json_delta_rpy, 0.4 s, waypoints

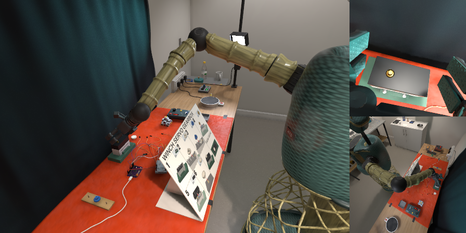R 947 -225 124, 69 -26 -68, -35 -94 0, 106. Base. Camera 594 616 701, 5 -87 -50, -100 -2 -5

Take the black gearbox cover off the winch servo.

{"arm": {"position": {"x": -0.2, "y": -0.1, "z": -35.0}, "rotation": {"roll": 0.0, "pitch": 0.0, "yaw": 0.5}, "grip": 0.92}}
